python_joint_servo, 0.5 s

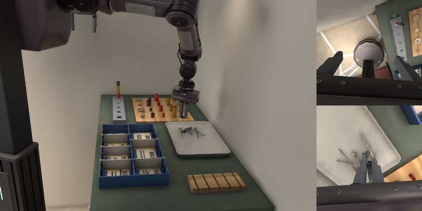R joints 32 87 -68 88 -54 -1 101, 328 -537 90, 0 1 -100, 19 98 1, 10. L joints 122 12 -114 85 -76 32 161, 510 35 397, 0 0 -100, 0 -100 0, 110. Torso joints 918. Base. Camera -765 -666 571, 90 20 -37, 24 -97 6
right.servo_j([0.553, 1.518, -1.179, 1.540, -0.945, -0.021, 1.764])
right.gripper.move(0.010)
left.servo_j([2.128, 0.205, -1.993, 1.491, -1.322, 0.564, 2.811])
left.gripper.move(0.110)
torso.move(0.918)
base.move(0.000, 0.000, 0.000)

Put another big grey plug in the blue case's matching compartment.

right.servo_j([0.476, 1.641, -1.235, 1.739, -0.810, -0.050, 1.769])
right.gripper.move(0.000)
left.servo_j([2.129, 0.208, -1.992, 1.496, -1.322, 0.563, 2.813])
